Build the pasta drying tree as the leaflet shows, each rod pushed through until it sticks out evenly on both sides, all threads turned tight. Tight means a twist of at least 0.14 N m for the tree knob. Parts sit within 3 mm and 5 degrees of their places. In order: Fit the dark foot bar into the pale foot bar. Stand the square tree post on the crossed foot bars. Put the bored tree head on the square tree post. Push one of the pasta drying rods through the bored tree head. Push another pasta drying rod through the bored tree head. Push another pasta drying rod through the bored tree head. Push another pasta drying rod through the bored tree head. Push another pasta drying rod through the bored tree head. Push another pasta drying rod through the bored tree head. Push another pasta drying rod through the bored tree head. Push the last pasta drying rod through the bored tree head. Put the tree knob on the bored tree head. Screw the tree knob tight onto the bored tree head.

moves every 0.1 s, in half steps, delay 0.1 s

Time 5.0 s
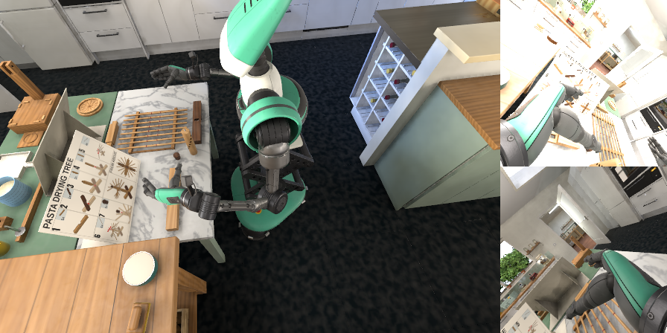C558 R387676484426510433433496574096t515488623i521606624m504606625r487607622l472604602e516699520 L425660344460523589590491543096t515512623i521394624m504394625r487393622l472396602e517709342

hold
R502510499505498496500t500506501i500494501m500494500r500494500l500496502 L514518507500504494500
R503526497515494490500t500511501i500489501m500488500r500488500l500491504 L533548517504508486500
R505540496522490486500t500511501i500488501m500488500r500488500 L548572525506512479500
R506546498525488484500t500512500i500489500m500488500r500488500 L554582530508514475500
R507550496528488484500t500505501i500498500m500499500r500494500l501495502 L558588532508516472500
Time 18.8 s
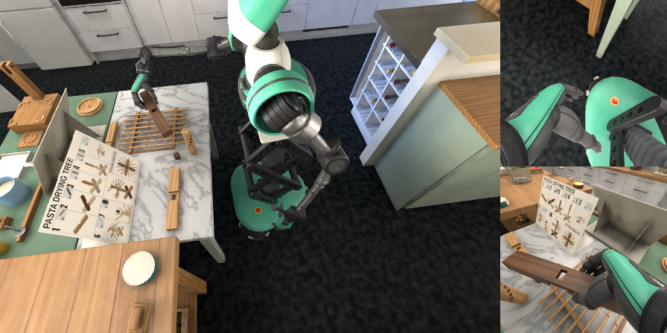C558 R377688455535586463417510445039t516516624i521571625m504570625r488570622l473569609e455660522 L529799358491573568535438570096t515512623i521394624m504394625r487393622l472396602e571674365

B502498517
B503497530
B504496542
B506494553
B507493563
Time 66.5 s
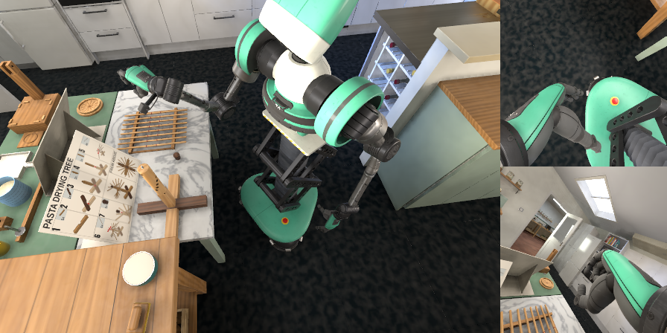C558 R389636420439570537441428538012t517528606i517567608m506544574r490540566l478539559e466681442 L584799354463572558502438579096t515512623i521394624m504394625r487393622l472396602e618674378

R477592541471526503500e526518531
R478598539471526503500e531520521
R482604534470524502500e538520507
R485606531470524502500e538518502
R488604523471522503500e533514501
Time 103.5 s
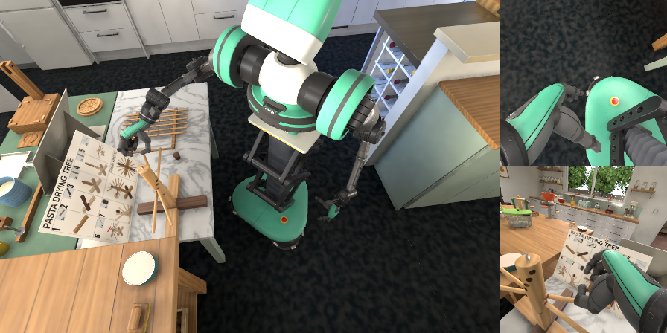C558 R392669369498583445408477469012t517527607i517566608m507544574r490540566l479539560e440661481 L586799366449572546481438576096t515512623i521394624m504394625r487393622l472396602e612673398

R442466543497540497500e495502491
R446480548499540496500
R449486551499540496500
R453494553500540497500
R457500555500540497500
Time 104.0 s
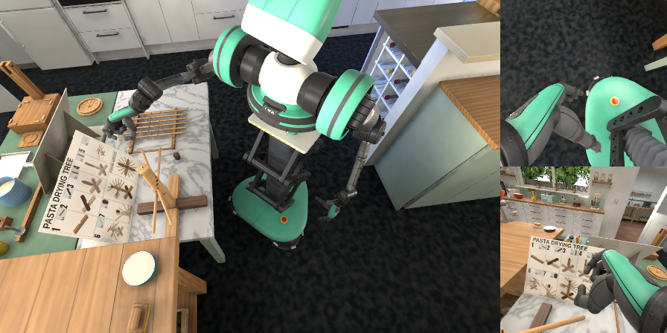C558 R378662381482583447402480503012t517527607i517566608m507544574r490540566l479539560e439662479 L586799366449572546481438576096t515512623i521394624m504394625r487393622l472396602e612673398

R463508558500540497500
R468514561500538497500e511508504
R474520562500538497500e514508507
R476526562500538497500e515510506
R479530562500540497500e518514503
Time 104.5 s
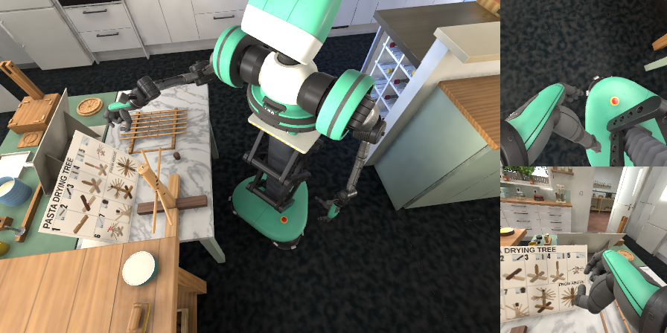C558 R369665397467583456408483536012t517527607i517566608m507544574r490540566l479539560e442665480 L586799366449572546481438576096t515512623i521394624m504394625r487393622l472396602e612673398

R486538564500540497500e522516505
R490544566502540499500e525516505
R494548568502540499500e526516506
R499552567502538499500
R505558564503538497500
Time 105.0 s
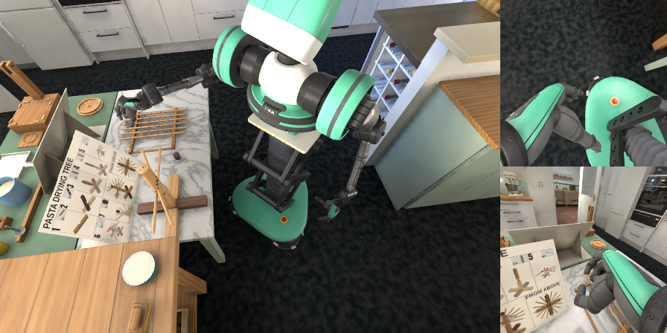C558 R366676415455584469426485566012t517527607i517566608m507544574r490540566l479539560e448669481 L586799366449572546481438576096t515512623i521394624m504394625r487393622l472396602e612673398

R510562565504540499500
R514566566506540500500e532516504
R519572565506538500500e534514506
R522576563506538500500e534516503
R526580559506536500500e536518499
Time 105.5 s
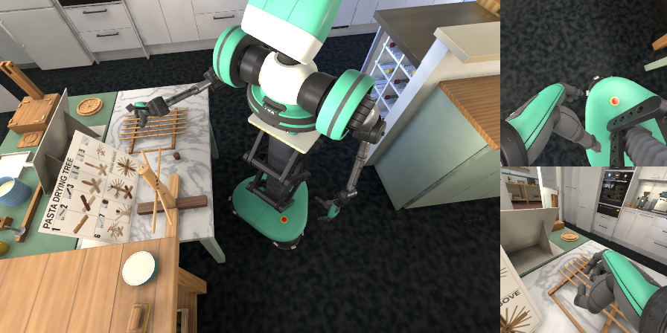C558 R369693433448585489452482586012t517527607i517566608m507544574r490540566l479539560e457674482 L586799366449572546481438576096t515512623i521394624m504394625r487393622l472396602e612673398

R531584555506534500500e536518496
R532588554507534502500e533518493
R533588551508532501500
R528584542508528501500
R519574531506522500500
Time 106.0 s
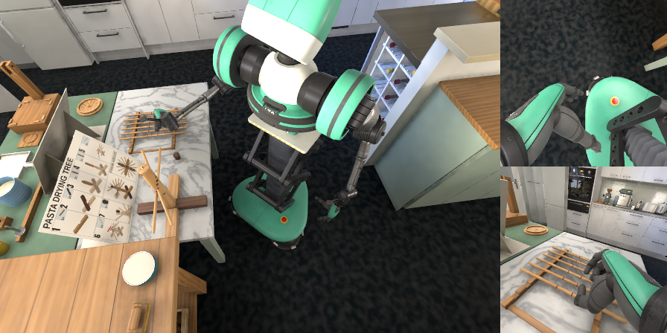C558 R377715448447584510480476595012t517527607i517566608m507544574r490540566l479539560e466678481 L586799366449572546481438576096t515512623i521394624m504394625r487393622l472396602e612673398

R510558521503514500500
R501538510
R497520503500502500500e495500497
R497508500
hold
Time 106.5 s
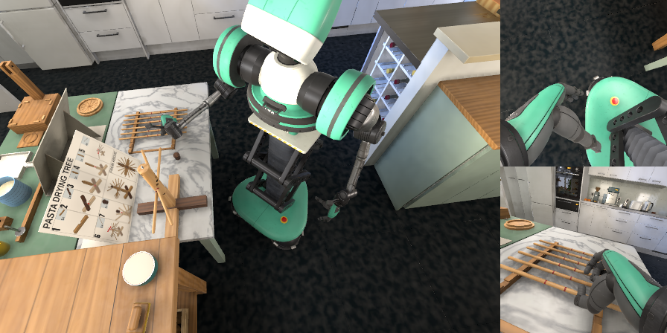C558 R379727452448584516489474596012t517527607i517566608m507544574r490540566l479539560e468681477 L586799366449572546481438576096t515512623i521394624m504394625r487393622l472396602e612673398

hold
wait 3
R492522496
R482542491
R482548491
R485536494
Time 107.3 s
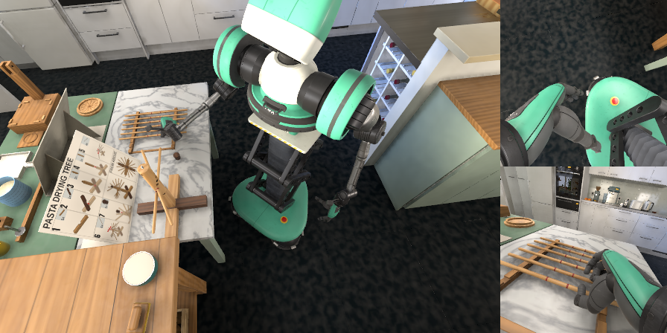C558 R377731451448584516488474596012t517527607i517566608m507544574r490540566l479539560e467682475 L586799366449572546481438576096t515512623i521394624m504394625r487393622l472396602e612673398

R490526498
R494514500
R500506500
hold
R500500500
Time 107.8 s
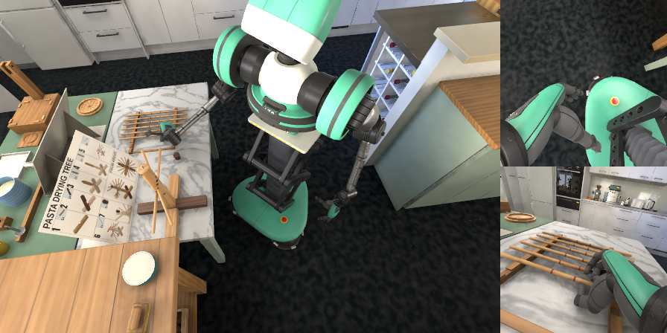C558 R375737450448584516489474596012t517527607i517566608m507544574r490540566l479539560e465683471 L586799366449572546481438576096t515512623i521394624m504394625r487393622l472396602e612673398

hold
Rt500503500i500497500
Rt501505500i501495500
Ri501495500
Rt500503500i501495500
Rt500502500i501495500
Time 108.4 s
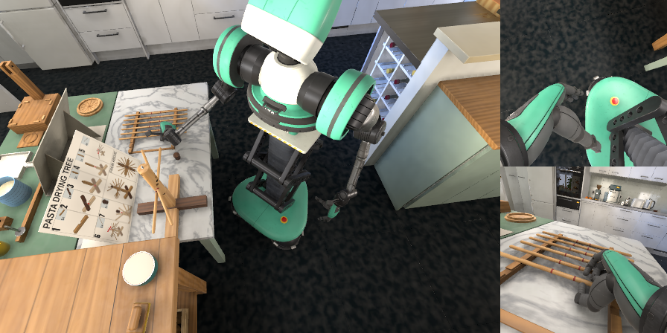C558 R375737450448584516488474596006t518531607i518562608m507544574r490540566l479539560e465683471 L586799366449572546481438576096t515512623i521394624m504394625r487393622l472396602e612673398

Ri501495500
Rt500502500i500495500
Rt500503500i500495500
Rt500504500i500495500
Rt500500499i500499499m500500499l500500499
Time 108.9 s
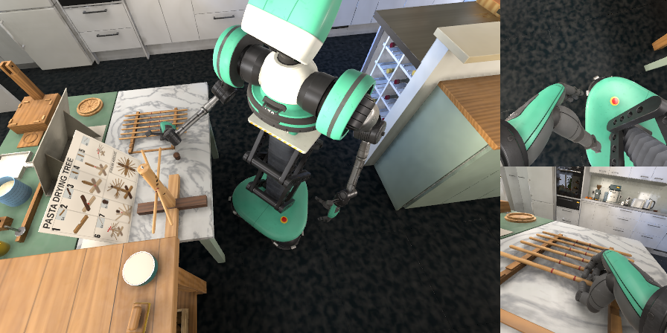C558 R375737450448584516488474596000t518534607i519555608m507544574r490540566l479539560e465683471 L586799366449572546481438576096t515512623i521394624m504394625r487393622l472396602e612673398

Rt500501498i500498498m500500497r500501498l500500498
Rr500500497l501500497
Rt500503499i501496499m500500497r500500497
Rm500500497r500500497l501500497
Ri501496498
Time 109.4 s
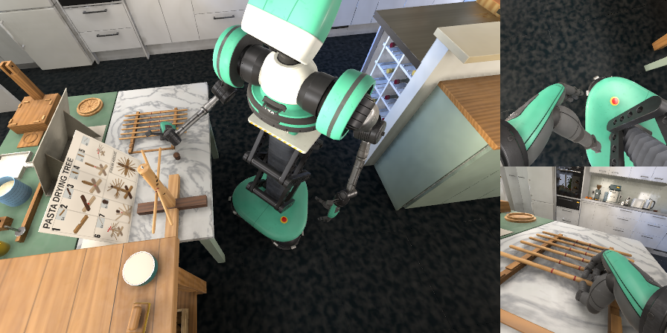C558 R375737450448584516488474596000t518534606i519554608m507544572r490540563l479539557e465683471 L586799366449572546481438576096t515512623i521394624m504394625r487393622l472396602e612673398

R503498500m500500498r500501498l500501498
R507480502
R513458502500498500500
R514438504498496501500e507484536
R515424506497492500500
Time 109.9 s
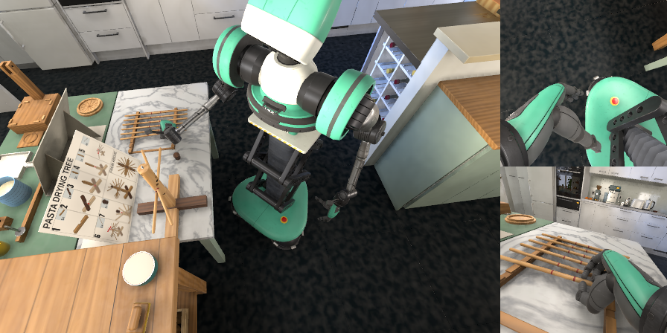C558 R376733451448584516488475596000t518534607i519554609m507544569r490541561l479540555e467683473 L586799366449573546481438576096t515512623i521394624m504394625r487393622l472396602e612673398

R509408508494486500500
R504398507492482499500e514466554
R499390508490478501500e511462553
R499386508491476502500e514464548
R499386508490476501500e516470541
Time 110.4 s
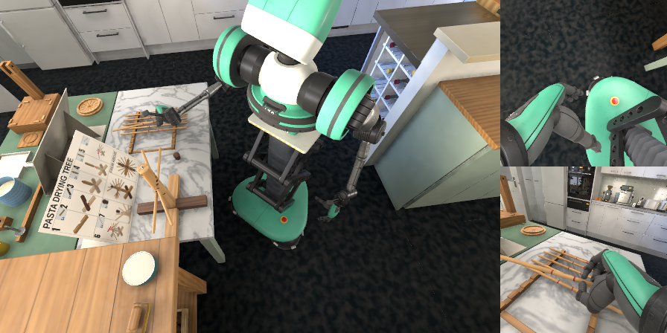C558 R378709452446584504475480595000t518534607i519554609m507544569r490541561l479540555e470675486 L586799366449572546481438576096t515512623i521394624m504394625r487393622l472396602e612673398

R499386508492476499500e514474532
R498388507492476499500e512478524
R497388505491476502500e509482516
R496388501490474503500e499488511
R493388495490470503500e488494505
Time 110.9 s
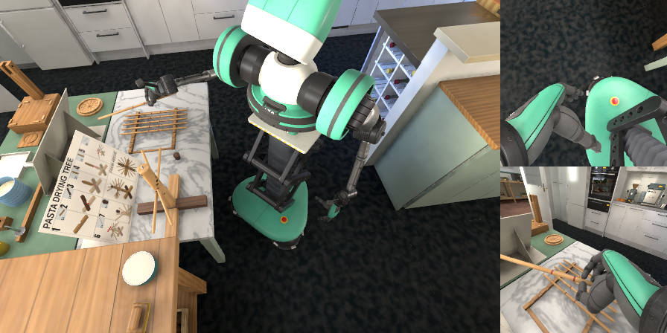C558 R378680453448584485455488589000t518534607i519554609m507544569r490541561l479540555e473669494 L586799366449572546481438576096t515512623i521394624m504394625r487393622l472396602e612673398

R490390488491468505500e476494499
R487390482491466505500e462492495
R486394480491466505500e452490493
R486400478492466506500e447488490
R483416470492466506500e453488490
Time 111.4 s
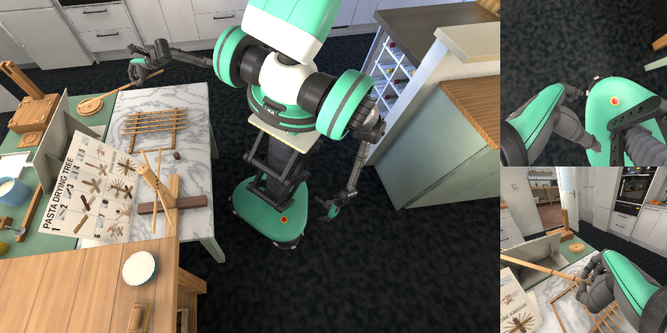C558 R375651449452580463432493573000t518534607i519554609m507544569r490541561l479540555e466667494 L586799366449572546481438576096t515512623i521394624m504394625r487393622l472396602e612674398

R479440460491464508500e460488490
R473466449492462509500
R469486442495462510500
R467496436495464510500
R469502435494464508500
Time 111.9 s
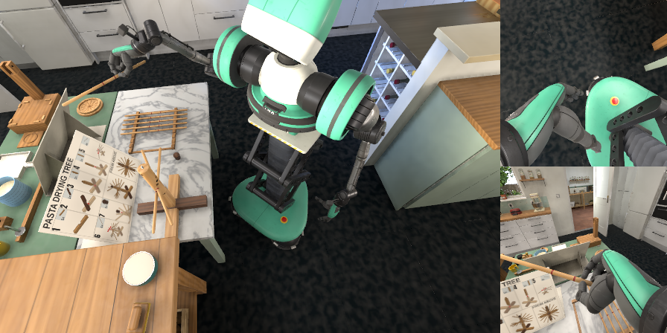C558 R370637437462574445413491548000t518534607i519554609m507544569r490541561l479540555e456664492 L586799366449572546481438576096t515512623i521394624m504394625r487393622l472396602e612674398

R470502434495462510500
R470502434496462511500e476488494
R469502432496462511500e472482495
R469502432498462510500
R470506434498462510500
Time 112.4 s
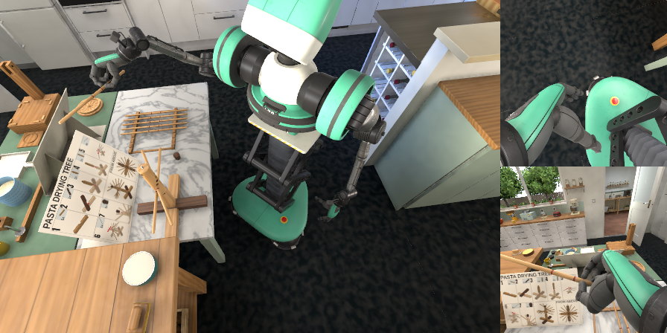C558 R362637419478570432403485517000t518534607i519554609m507544569r490541561l479540555e449661490 L586799366449572546481438576096t515512623i521394624m504394625r487393622l472396602e612674398

R473512437501462510500
R476524444501462510500
R481534453502462509500
R485546460502462509500
R486552465505462509500
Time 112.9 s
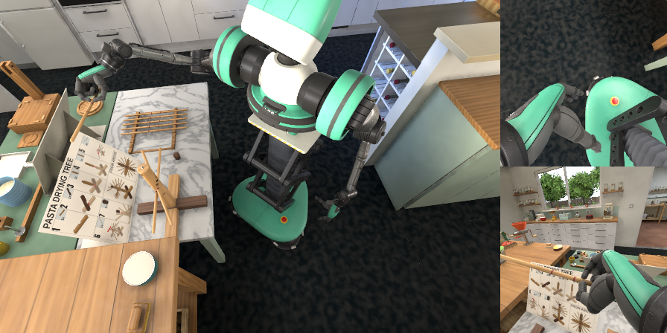C558 R356640404496569428404477483000t518534607i519554609m507544569r490541561l479540555e440656487 L586799366449572546481438576096t515512623i521394624m504394625r487393622l472396602e612673398

R486558468505464509500
R485562470506464508500
R485568473508462506500
R486572478511462507500
R486574480511464507500
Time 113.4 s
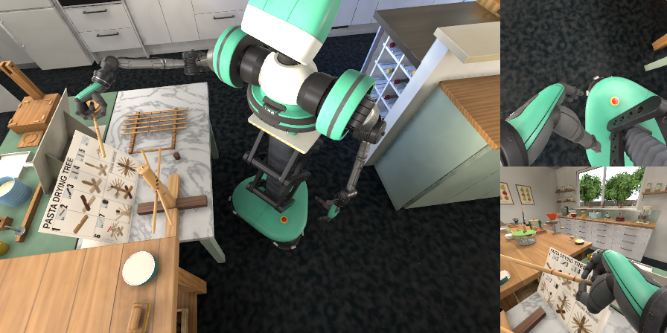C558 R353655397515573434417473451000t518534607i519554609m507544569r490541561l479540555e434653482 L586799366449572546481438576096t515512623i521394624m504394625r487393622l472396602e612673398

R487574482511464507500
R494570481511468507500
R502566477510472505500
R515560474508482504500
R523550475504490502500
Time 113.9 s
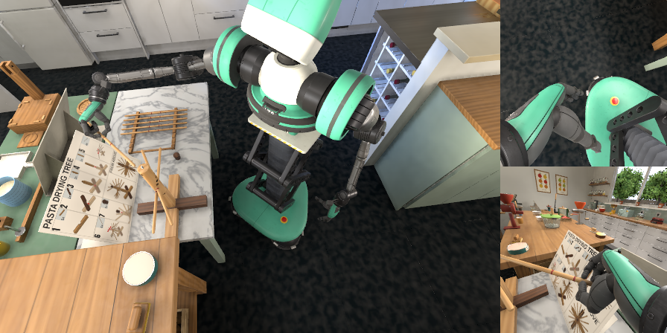C558 R351674392529580448437475426000t518534607i519554609m507544569r490541561l479540555e426652471 L586799366449572546481438576096t515512623i521394624m504394625r487393622l472396602e612673398

R524534482
R518520487e508506506
R510508494
R505504496
hold
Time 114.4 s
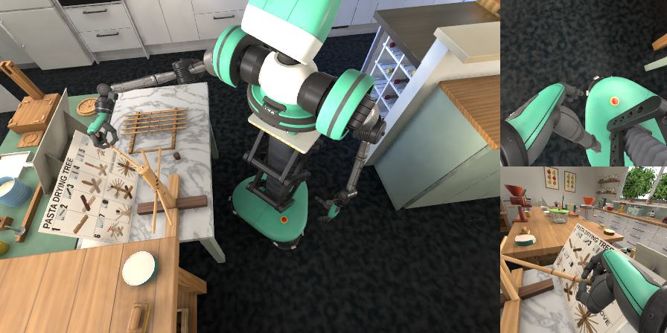C558 R356682388531581450441476423000t518534607i519554609m507544569r490541561l479540555e427655470 L586799366449572546481438576096t515512623i521394624m504394625r487393622l472396602e612673398

hold
hold
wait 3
R510500494500502500500
R518502487500504497500
R520502486
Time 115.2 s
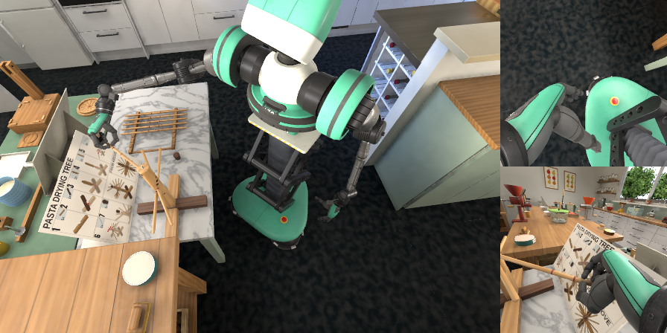C558 R356682387531581450440476424000t518534607i519554609m507544569r490541561l479540555e427655470 L586799366449573546481438576096t515512623i521394624m504394625r487393622l472396602e612673398

R517500489
R514500491
R514498491
R514498491
R511500491
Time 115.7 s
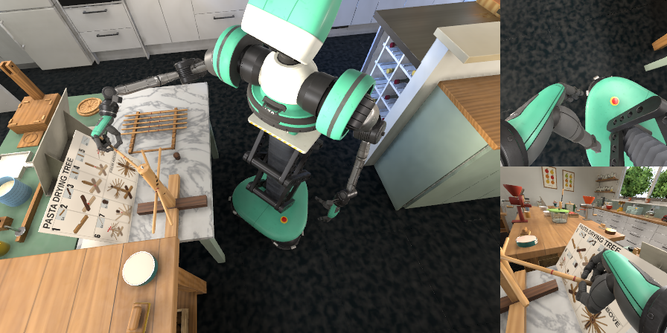C558 R361683384531581450439477424000t518534607i519554609m507544569r490541561l479540555e429656472 L586799366449572546481438576096t515512623i521394624m504394625r487393622l472396602e612673398

R509500492
R508500494
R505498496
hold
hold
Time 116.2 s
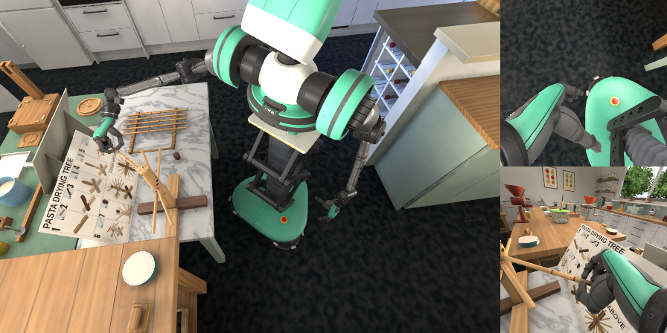C558 R363683382531581450439477424000t518534607i519554608m507544569r490541561l479540555e430657473 L586799366449572546481438576096t515512623i521394624m504394625r487393622l472396602e612673398

hold
hold
R512498492500500503500
R524498482501502504500
R535498473504502505500t501503498i500497498
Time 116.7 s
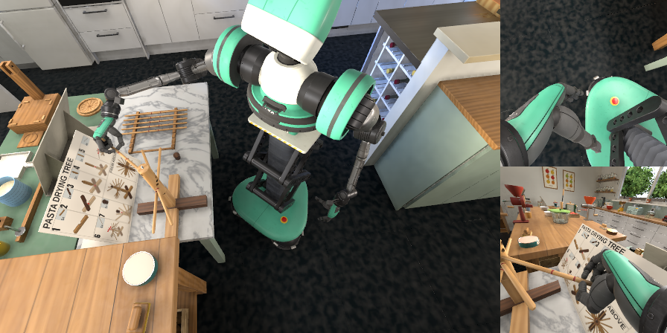C558 R363682382531581450439476424000t518534607i519554608m507544569r490541561l479540555e430657473 L586799366449573546481438576096t515512623i521394624m504394625r487393622l472396602e612673398

R541496468504502505500
R548496464504502505500e504490517
R553498460504502505500e501488517
R555498459e501492510
R556500458e501496504
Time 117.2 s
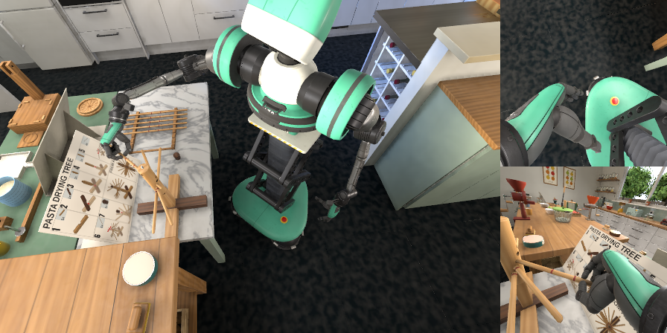C558 R374682373526584452439476425000t518534606i519554609m507544569r490541561l479540555e431655477 L586799366449573546481438576096t515512623i521394624m504394625r487393622l472396602e612673398

R556498458
R555500459
R543500467498500501500
R530500477
R517502489
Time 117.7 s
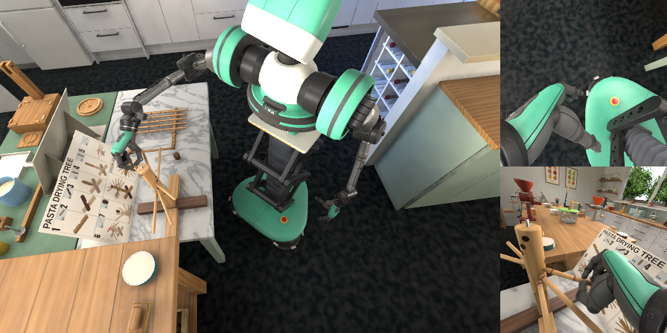C558 R387682363526584452439476425000t518534606i519554609m507544569r490541561l479540555e431655477 L586799366449572546481438576096t515512623i521394624m504394625r487393622l472396602e612673398

hold
R502502499
hold
hold
hold
R510498494501500502500
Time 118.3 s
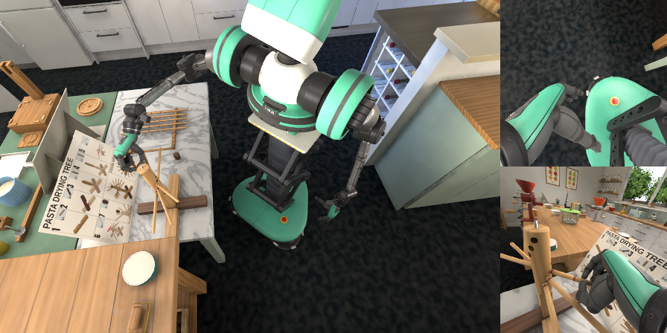C558 R390682361526584452439476425000t518534606i519554609m507544569r490541561l479540555e431655477 L586799366449572546481438576096t515512623i521394624m504394625r487393622l472396602e612673398

R521498485
R529498478
R532498476
R532500476
R527498480
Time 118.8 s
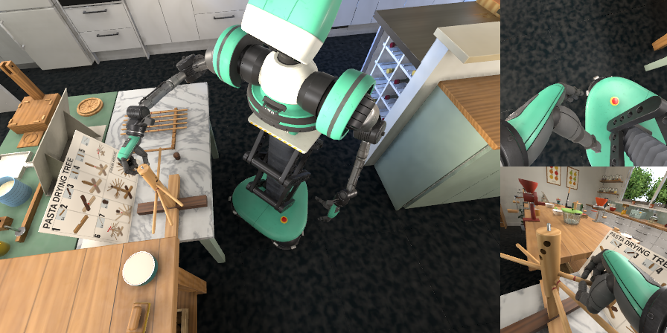C558 R395682357525584453439476424000t518534606i519554609m507544569r490541561l479540555e431656475 L586799366449572546481438576096t515512623i521394624m504394625r487393622l472396602e612673398

R521500485
R515500490
R508500494
R502500499
R500502500
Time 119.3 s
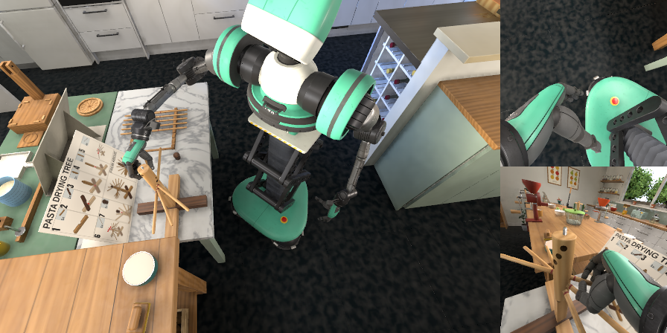C558 R400682353525584453439476424000t518534606i519554609m507544569r490541561l479540555e431658474 L586799366449572546481438576096t515512623i521394624m504394625r487393622l472396602e612673398

hold
hold
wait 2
Rt500501500i500498499
Rt501500500i500499500
Rt500499500i500501500
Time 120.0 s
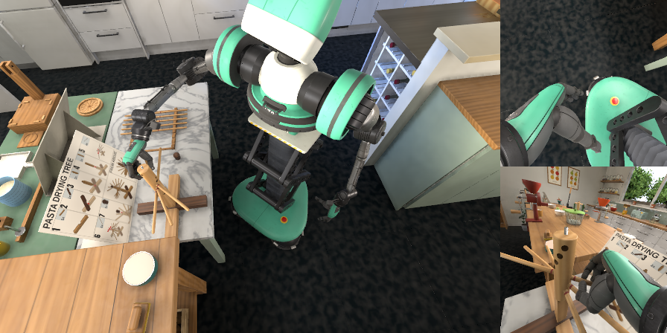C558 R400683353525584453439476424000t518534607i519554609m507544569r490541561l479540555e431658474 L586799366449572546481438576096t515512623i521394624m504394625r487393622l472396602e612673398

Rt500498500i500502500
Rt500497500i500503500
Rt500495500i499508499m500500502r500500502l500500501
Rt499494500i498510499l500499502
Rt499497500m500500504l500499504
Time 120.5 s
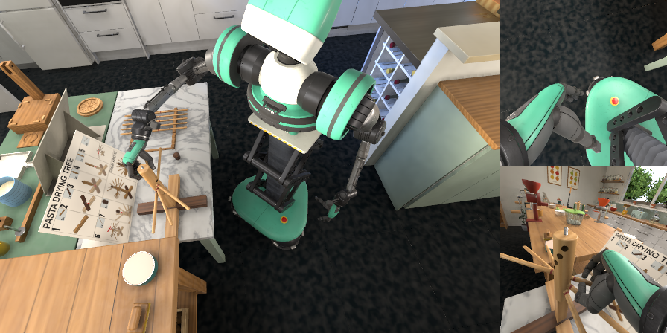C558 R400683353525584453439476424005t518531607i519558608m507544569r490541561l479540555e431658474 L586799366449572546481438576096t515512623i521394624m504394625r487393622l472396602e612673398

Rt499500500i499504500m500500502r500500502
Rm499500503r500500502
Rr500500502
Rr500500502l501500501
Ri500499500m500500501
Rr500499501
hold
R497490505t500499500i500501500
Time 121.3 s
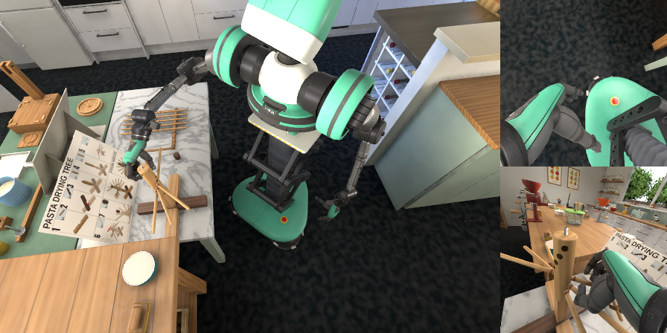C558 R400683353525584453439476424011t517529607i517565608m506543574r490540566l479539560e431658474 L586799366449572546481438576096t515512623i521394624m504394625r487393622l472396602e612673398

R492472515
R484458524502504499500
R480454530503508497500
R473454530505514496500
R468460530508522494500
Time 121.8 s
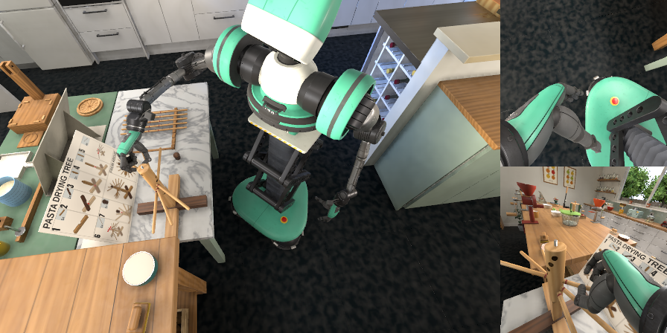C558 R396674359524585453436477427012t517528607i517566608m506543574r490540566l479539560e430653477 L586799366449572546481438576096t515512623i521394624m504394625r487393622l472396602e612673398

R465466530509530492500
R463472531511534491500
R462480532508536491500
R463490534508536491500
R464498535509536492500
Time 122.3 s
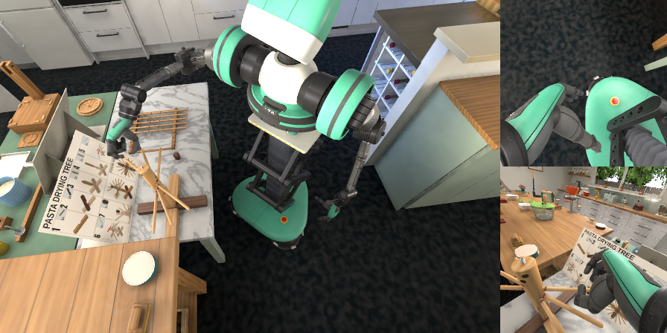C558 R387667367518586453417487446012t517528607i517566608m506543574r490540566l479539560e430649480 L586799366449572546481438576096t515512623i521394624m504394625r487393622l472396602e612673398

R466504537509536492500
R468508540508536494500
R470512541506536495500e508502509
R472514545506538495500
R473518546506538495500
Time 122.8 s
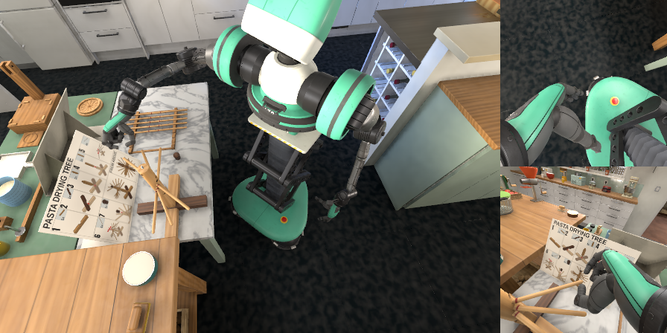C558 R378669377508588454403496475012t517528607i517566608m506543574r490540566l479539560e431650481 L586799366449572546481438576096t515512623i521394624m504394625r487393622l472396602e612673398

R475522548505538496500
R475524550505538496500
R477526551505536496500
R481526552506536498500
R484530555504538499500
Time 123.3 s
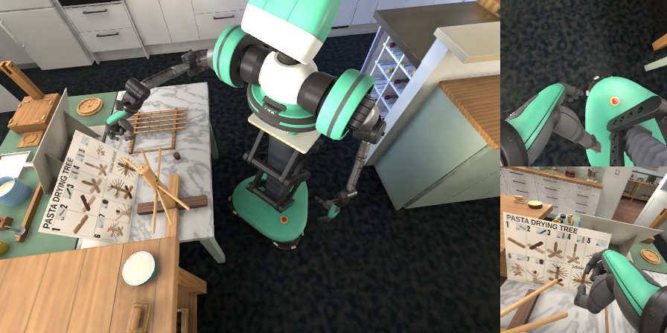C558 R372675390497590456400500508012t517528607i517566608m506543574r490540566l479539560e435654483 L586799366449572546481438576096t515512623i521394624m504394625r487393622l472396602e612673398

R488532557504538499500
R489536559506538500500e520514512
R489538559506538500500e518512509
R491538560504538502500e521514509
R494538560504538502500
